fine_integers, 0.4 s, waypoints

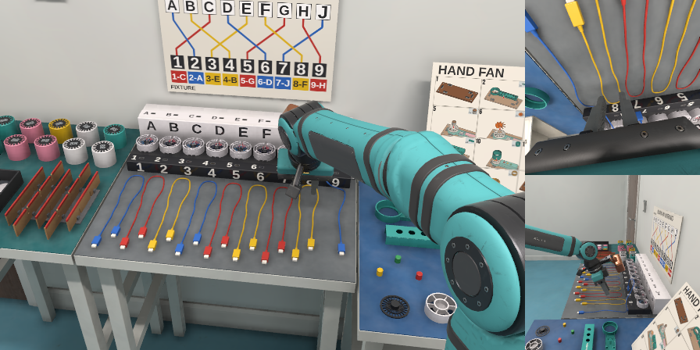R 682 -166 864, 31 -25 -92, 58 81 -2, 24. Base. Camera -111 387 1607, 70 -39 -59, -49 -87 0
68178,-16594,86439,8335,26216,-2034,2386,0,0,0

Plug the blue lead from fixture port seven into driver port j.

60524,-16655,87257,9510,30887,394,2386,12,-23,3
